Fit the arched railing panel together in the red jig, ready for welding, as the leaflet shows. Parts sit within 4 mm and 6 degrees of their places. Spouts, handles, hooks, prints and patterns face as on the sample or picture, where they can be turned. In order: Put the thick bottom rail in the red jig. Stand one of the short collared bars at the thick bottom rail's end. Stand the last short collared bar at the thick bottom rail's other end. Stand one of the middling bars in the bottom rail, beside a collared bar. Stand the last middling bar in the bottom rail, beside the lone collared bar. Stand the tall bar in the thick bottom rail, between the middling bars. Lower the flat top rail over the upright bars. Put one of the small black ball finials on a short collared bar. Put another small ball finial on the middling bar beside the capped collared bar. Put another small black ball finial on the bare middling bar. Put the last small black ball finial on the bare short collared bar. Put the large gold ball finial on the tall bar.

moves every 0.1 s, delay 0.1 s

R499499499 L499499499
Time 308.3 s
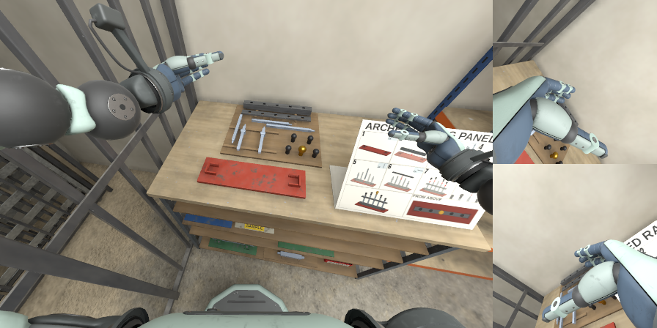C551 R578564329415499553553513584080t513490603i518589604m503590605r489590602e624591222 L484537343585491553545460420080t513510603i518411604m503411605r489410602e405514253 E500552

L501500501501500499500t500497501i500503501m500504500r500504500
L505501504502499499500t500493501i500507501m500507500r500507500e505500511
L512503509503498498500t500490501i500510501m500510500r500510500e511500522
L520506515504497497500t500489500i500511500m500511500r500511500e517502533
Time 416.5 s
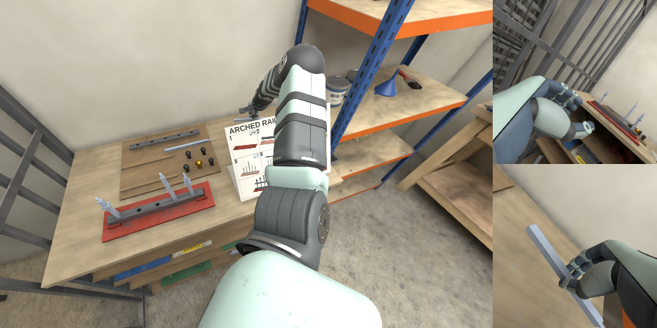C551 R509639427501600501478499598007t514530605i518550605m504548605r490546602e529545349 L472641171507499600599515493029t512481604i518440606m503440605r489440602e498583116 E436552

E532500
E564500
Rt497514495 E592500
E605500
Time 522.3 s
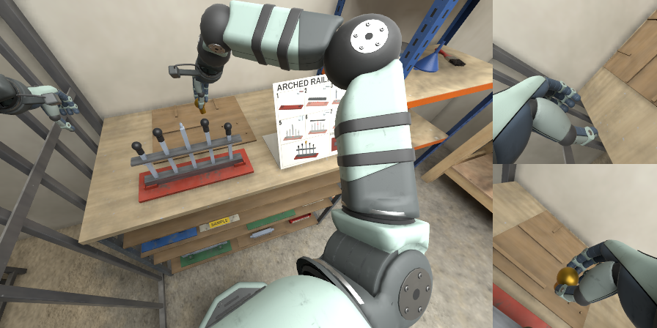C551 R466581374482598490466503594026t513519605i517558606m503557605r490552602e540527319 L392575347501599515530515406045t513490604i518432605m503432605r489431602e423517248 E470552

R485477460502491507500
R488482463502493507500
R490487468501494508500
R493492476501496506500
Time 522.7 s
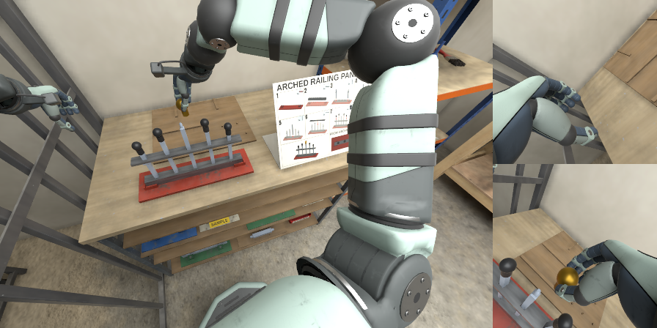C551 R459572358473596490454496589026t513519605i517558606m503557605r490552602e546522316 L392575347501599516530515406045t513490604i518432605m503432605r489431602e423517248 E470552

R496495484501498504500
R498496491500498502500
R500498497t500514496i500490497
hold
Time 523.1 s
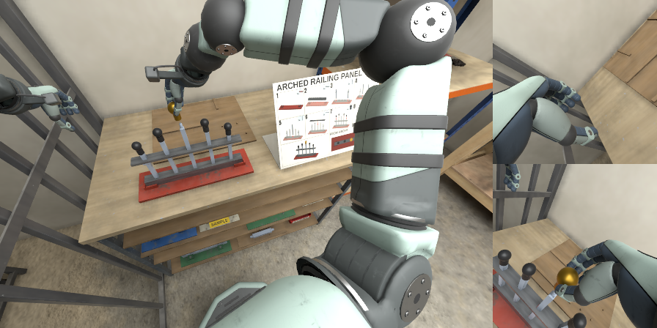C551 R457570352469594490451493587026t513519605i517558606m503557605r490552602e549522315 L392575347501599515530515406045t513490604i518432605m503432605r489431602e423518248 E470552

hold
hold
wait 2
R501500499
hold
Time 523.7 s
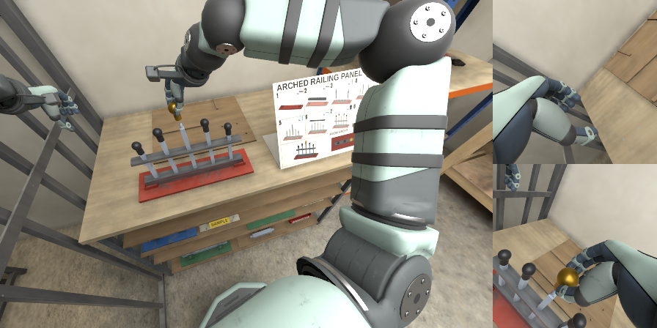C551 R457570353469594489451494587026t512519604i518557605m504557605r490552602e550522315 L392575347501599515530515406045t513490604i518432605m503432605r489431602e423518248 E470552

hold
hold
Rt502515497
R500500499500501500500
R500502499
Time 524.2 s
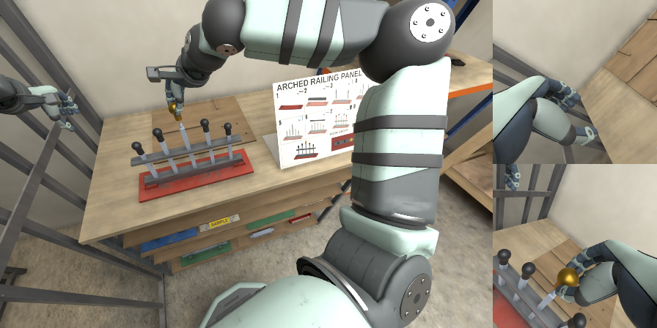C551 R457570353469594489451494587026t512519604i518557605m504557605r490552602e550522315 L392575347501599516530515406045t513490604i518432605m503432605r489431602e423518248 E470552

R501503499
R501504499
R501504499
R501504499501501500500
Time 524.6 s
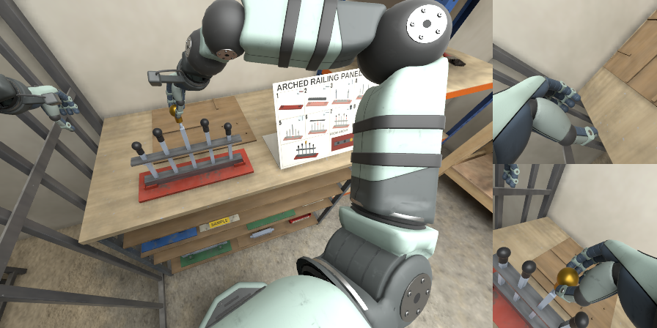C551 R457573353469594490452494587026t513519605i518557605m504557605r490552602e549522316 L392575347501599516530515406045t513490604i518432605m503432605r489431602e423518248 E470552

R500504498
R500504498
R500504498
R501504499
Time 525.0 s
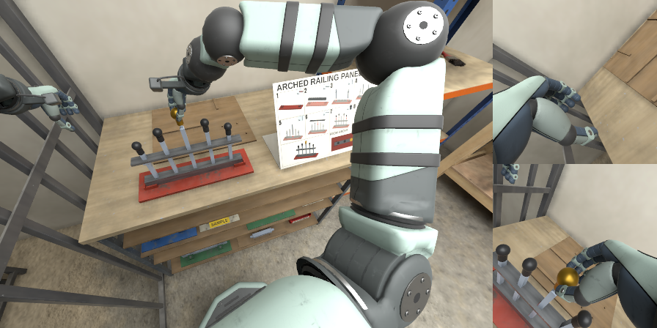C551 R457575353469595491453493588026t513519605i518557605m504557605r490552602e549523316 L392575347501599516530515406045t513490604i518432605m503432605r489431602e423518248 E470552

R501504499
R500504499
R500504499
R501503498
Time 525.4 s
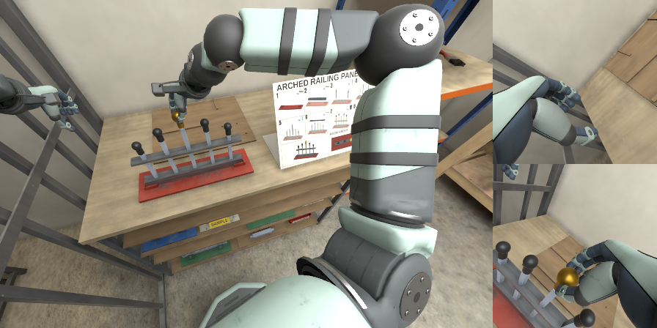C551 R457577353469594490453493588026t513519605i518557605m504557605r490552602e549524317 L392575347501599515530515406045t513490604i518432605m503432605r489431602e423518248 E470552

R501502498
hold
hold
Rt503515497
hold
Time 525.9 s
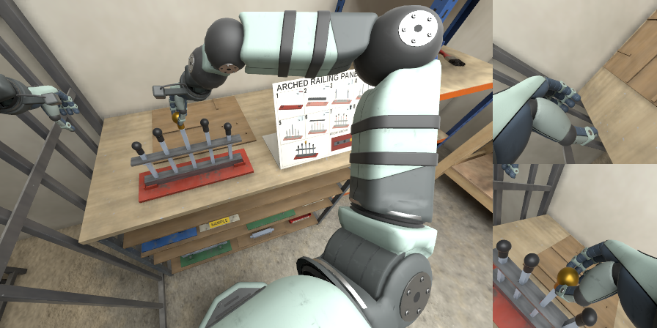C551 R457578353468594491453493588026t513519605i518557605m504557605r490552602e549524317 L392575347501599516530515406045t513490604i518432605m503432605r489431602e423518248 E470552

R500501499
hold
Rt500507499i500495499m500498500
R501500499t499500500i500499500m500500501
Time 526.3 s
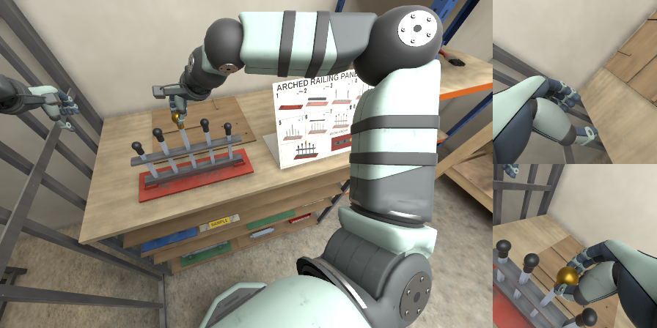C551 R457578353469594491453493588025t515519605i518558605m504557605r490552602e549524318 L392575347501599516530515406045t513490604i518432605m503432605r489431602e423518249 E470552

Rt499499500i500501500m500501500r500501500
R500500499
Rt500499500i500501500m500501500r500502500
Ri500501500m500502500r500502500
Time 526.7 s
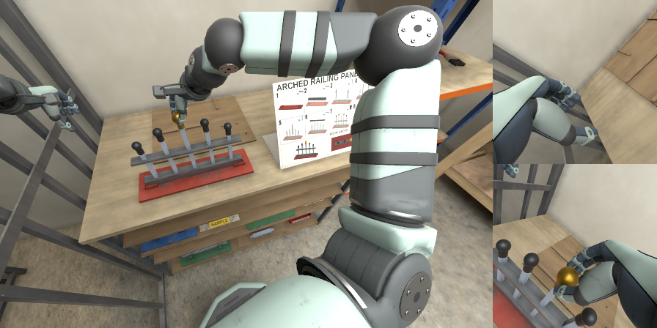C551 R457578353469595490453493588029t514517605i518559606m504558605r490553603e549524317 L392575347501599516530515406045t513490604i518432605m503432605r489431602e423518248 E470552

Rt500495500i500505500m500505500r500506500
Rt499493500i500508500m500509500r500510500
R501497499i500508500m500508500r500510500
R501495499r500511500
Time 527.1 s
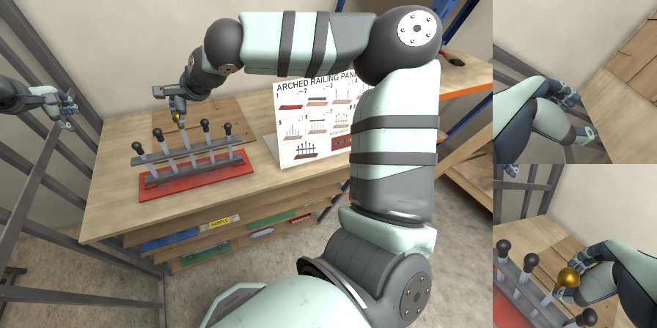C551 R457578353469595490453493588037t514513605i518563606m503563605r490558603e549524317 L392575347501599516530515406045t513490604i518432605m503432605r489431602e423518248 E470552

R501492499
R502488499t499500500m500501500
R504484498499500500500
R506480497499500501500
